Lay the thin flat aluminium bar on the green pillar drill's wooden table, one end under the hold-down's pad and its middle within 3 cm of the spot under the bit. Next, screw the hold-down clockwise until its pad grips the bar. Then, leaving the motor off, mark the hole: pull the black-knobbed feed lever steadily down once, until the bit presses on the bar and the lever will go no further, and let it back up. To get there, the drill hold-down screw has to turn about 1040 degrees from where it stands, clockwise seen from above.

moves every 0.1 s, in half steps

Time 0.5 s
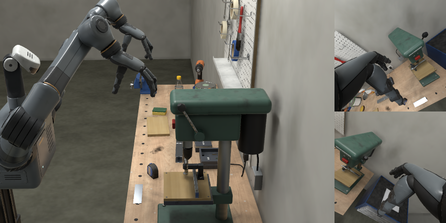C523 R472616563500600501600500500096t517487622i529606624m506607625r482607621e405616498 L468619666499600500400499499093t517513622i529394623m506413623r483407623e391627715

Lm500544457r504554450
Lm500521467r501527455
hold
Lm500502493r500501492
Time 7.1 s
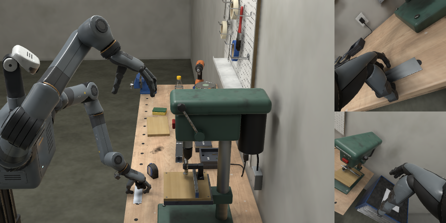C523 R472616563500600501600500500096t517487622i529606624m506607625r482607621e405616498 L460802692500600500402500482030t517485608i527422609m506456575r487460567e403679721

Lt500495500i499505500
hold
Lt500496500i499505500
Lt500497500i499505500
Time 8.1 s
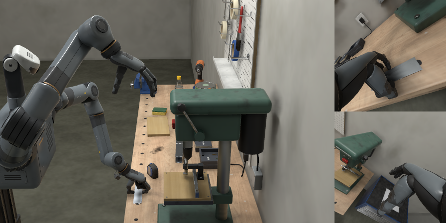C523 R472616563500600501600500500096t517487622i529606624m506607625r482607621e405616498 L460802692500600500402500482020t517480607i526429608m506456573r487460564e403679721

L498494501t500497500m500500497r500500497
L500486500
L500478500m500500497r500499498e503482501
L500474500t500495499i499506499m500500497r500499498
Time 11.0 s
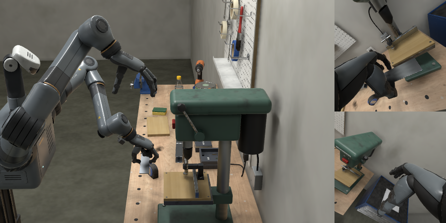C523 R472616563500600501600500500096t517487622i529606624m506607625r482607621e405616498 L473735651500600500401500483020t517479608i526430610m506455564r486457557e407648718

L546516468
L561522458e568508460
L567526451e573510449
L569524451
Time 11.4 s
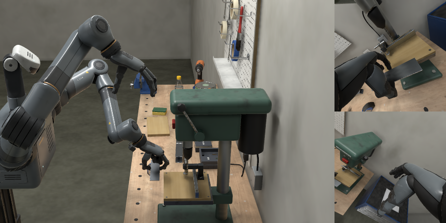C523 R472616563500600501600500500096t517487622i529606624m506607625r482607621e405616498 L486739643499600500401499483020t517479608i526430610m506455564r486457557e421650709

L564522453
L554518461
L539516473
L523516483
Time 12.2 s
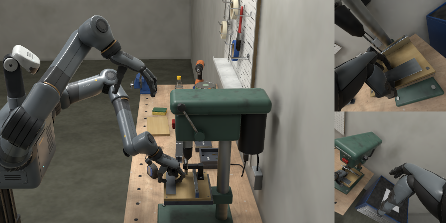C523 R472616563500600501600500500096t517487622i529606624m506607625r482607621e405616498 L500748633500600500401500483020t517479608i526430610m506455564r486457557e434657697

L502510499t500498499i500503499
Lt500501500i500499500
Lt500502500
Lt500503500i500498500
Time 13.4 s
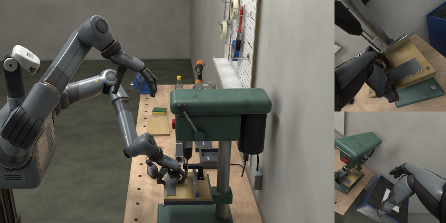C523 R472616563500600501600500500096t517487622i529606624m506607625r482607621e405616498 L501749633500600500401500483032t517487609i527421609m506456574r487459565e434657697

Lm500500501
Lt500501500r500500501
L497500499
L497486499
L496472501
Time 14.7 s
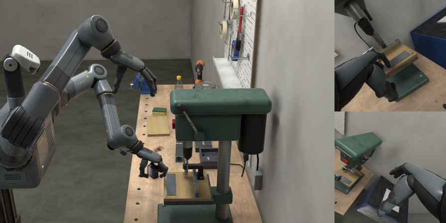C523 R472616563500600501600500500096t517487622i529606624m506607625r482607621e405616498 L483743636510599487401511506029t517485608i527422609m506456575r487460566e416656714

L488502502
hold
hold
hold
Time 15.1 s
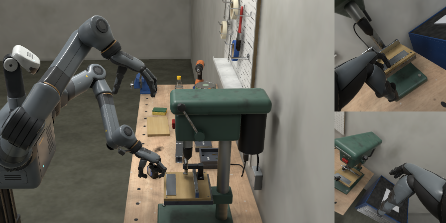C523 R472616563500600501600500500096t517487622i529606624m506607625r482607621e405616498 L482744636510598486401511508029t517485608i527422609m506456575r487460566e414657715

hold
Lt514492503i501494502m500500506r500500501
Lt536474502i503472506m500489531r500501516
Lt550452491i505447496m500447550r499474547
Lt539436474i505447488m500403529r494424547
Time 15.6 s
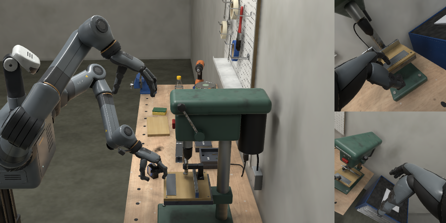C523 R472616563500600501600500500096t517487622i529606624m506607625r482607621e405616498 L482744636510598485401511508027t551465611i529395615m506447606r487460585e414657715

Lt508433463m500401496r492402519
L500500500t490453471i502484488r493421489
Lt487478487i501496496m500486491r496464481
Lt492496500i500502502m500507506
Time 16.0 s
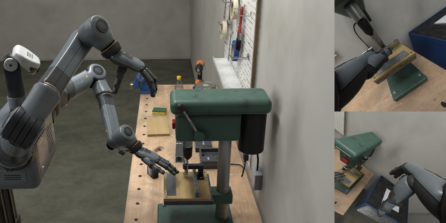C523 R472616563500600501600500500096t517487622i529606624m506607625r482607621e405616498 L482744636510598485401511508028t563400575i533359599m506350605r479363604e414657715

Lt495508511i499511510m500551522r502521512
Lt489515516i497523518m500594497r507575512
Lt480519516i497526518m500595458r508599476
Lt479516510i498519512m500560443r506576444
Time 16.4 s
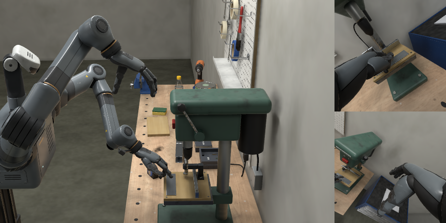C523 R472616563500600501600500500096t517487622i529606624m506607625r482607621e405616498 L482744636510598486401511508000t555409587i531375612m506424622r483408620e414657715

Lt486510506i499511505
Lt494506502
Lt497503502m500500493r500500492
Lt498501500m500499495
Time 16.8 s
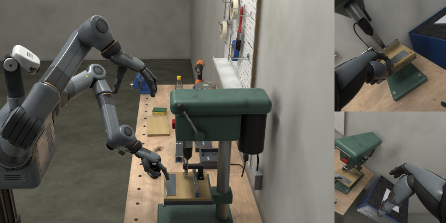C523 R472616563500600501600500500096t517487622i529606624m506607625r482607621e405616498 L482744636510598485401511508000t537422595i529390620m506460569r487462561e414657715

L500510500t498501501
L500520500t499500499m500500498
L500524500
L500526500
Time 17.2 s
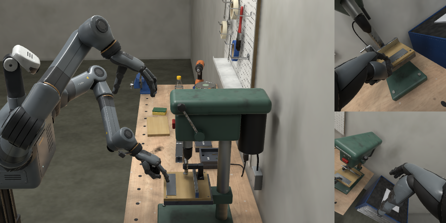C523 R472616563500600501600500500096t517487622i529606624m506607625r482607621e405616498 L482747636510598486401511508000t535423595i529390620m506460565r487463559e415659715

L500524500
L502518499i500501501
L507516502i500502501
L517514500i500502501
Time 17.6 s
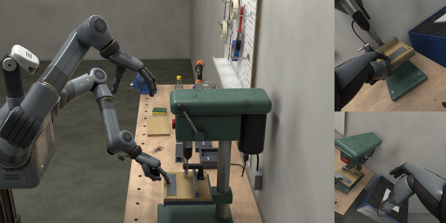C523 R471616563500600501600500500096t517487622i529606624m506607625r482607621e405616498 L482750636512598485401514508000t535423595i530388619m506460564r487463559e416661714

L530514500i500503502
L539514501e522498483
L542512504e522496483
L542512504i499505502e520496486
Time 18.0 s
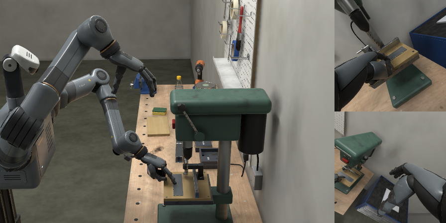C523 R471616563500600501600500500096t517487622i529606624m506607625r482607621e405616498 L489750635513598485401514509000t535423595i530386619m506460564r487463559e419661712

L541512502i499507503e523500481
L539512502e523496481
L533512503
L523514504
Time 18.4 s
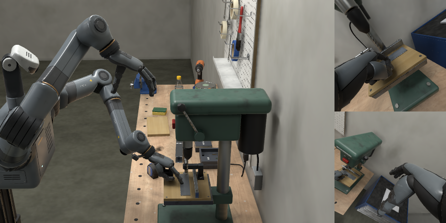C523 R471615563500600501600500500096t517487622i529606624m506607625r482607621e405616498 L497749635513598485401514509000t535423595i530389621m506460564r487463559e423661709

L512516504i500504501
hold
hold
L503498503502500510500i499506502
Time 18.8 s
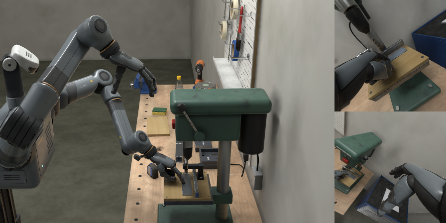C523 R471616563500600501600500500096t517487622i529606624m506607625r482607621e405616498 L498750635513598485401514509000t535423595i530389620m506460564r487463559e423662709

L501480504502500516500
L496454508503502518500
L487432516504502516500i500501500
L474426533503500509500i500497499e461430515
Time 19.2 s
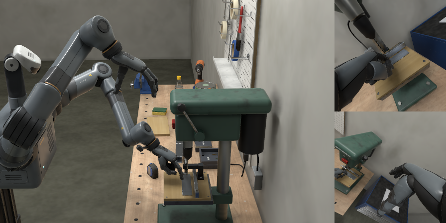C523 R473616563500600501600500500096t517487622i529606624m506607625r482607621e405616498 L497741638502599486401503510000t535423595i529395622m506460564r487463559e421651709

L469436550501500504500i500496499
L492458554i500496499
L518482549
L525494540
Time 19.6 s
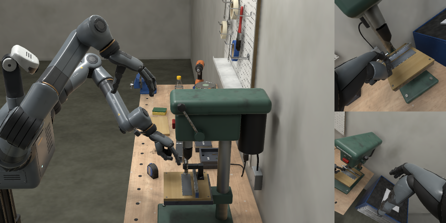C523 R471615563500600501600500500096t517487622i529606624m506607625r482607621e405616498 L495731648501599486400502510000t535423595i529390621m506460564r487463559e412644714

L523500532
L521502526
L519500523
L521498516
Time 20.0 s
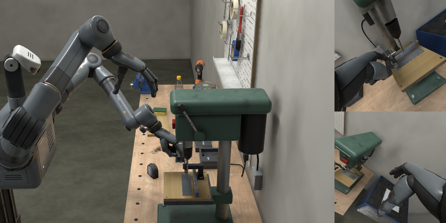C523 R473616563500600501600500500096t517487622i529606624m506607625r482607621e405616498 L499731654500599486400501510000t535423595i529391621m506460564r487463559e411643714

L529498510
L534500500
L534500489i500497498
L528500479i500496498
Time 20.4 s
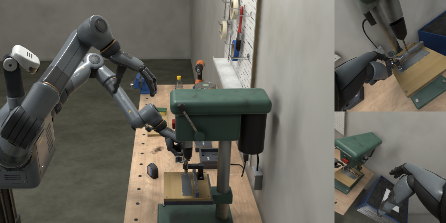C523 R472616563500600501600500500096t517487622i529606624m506607625r482607621e405616498 L506731655500599486400501510000t535423595i529393622m506460564r487463559e415643711

L519498471i501495498
L508498469
L496498467e514494486
L487500471e509496490
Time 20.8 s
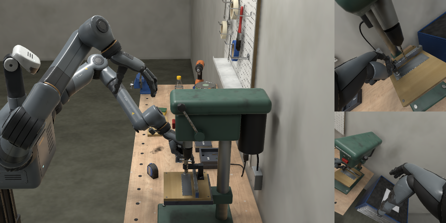C523 R472616563500600501600500500096t517487622i529606624m506607625r482607621e405616498 L508731649500599486400501509000t535423595i530388620m506460564r487463559e420643708

L482500475e502502499
L474502482
L471500490i500502501
L468500499
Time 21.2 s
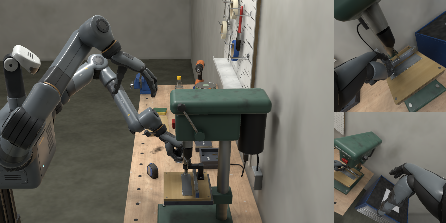C523 R472616563500600501600500500096t517487622i529606624m506607625r482607621e405616498 L504731645500599486400502509000t535423595i530386619m506460564r487463559e419643709

L467500508i500504502
L471500519i500505502
L478502527
L489502534i499506502
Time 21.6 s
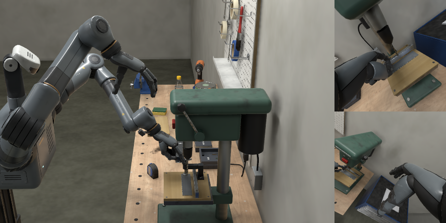C523 R472616562500600501600500500096t517487622i529606624m506607625r482607621e405616498 L498730647501599486401502510000t535423595i530387619m506460564r487463559e414643713

R499500503 L499502539i499506502
L508502540i499506502
L520500535
L528500524
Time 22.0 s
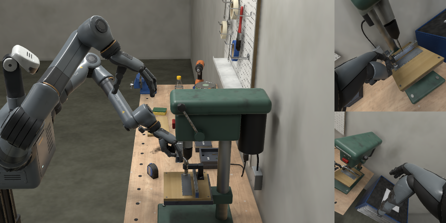C523 R472616563500600501600500500096t517487622i529606624m506607625r482607621e405616498 L499731654500599486401502510000t535423595i529395622m506460564r487463559e411643714

L534500511
L534500500i500496499
R501500497 L533500490e526494479
L527500481
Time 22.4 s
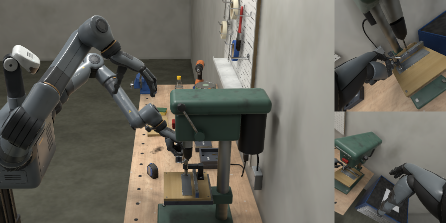C523 R472616563500600501600500500096t517487622i529606624m506607625r482607621e405616498 L504731656500599486400501510000t535423595i529395622m506460564r487463559e415643711

L520498473i501495498
L510498469i501495498
L501498468i501494498
L491500469
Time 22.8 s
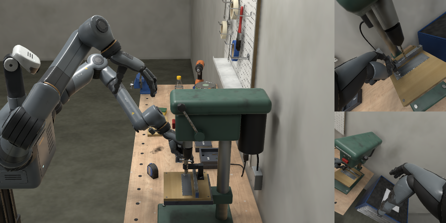C523 R472616563500600501600500500096t517487622i529606624m506607625r482607621e405616498 L508731649500599486400502509000t535423595i530390621m506460564r487463559e419643708

L481500473i500497499
L475500479
L471500490
L467500497
